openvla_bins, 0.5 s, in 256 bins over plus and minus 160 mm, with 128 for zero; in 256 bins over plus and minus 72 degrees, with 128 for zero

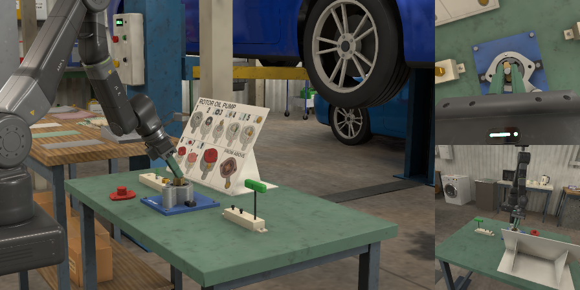R -118 81 1733, 47 81 36, 39 17 -90, 11. Base. Camera 1298, -1 -98 -19

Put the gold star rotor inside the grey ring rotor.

127 138 130 128 128 128 1 128 128 128
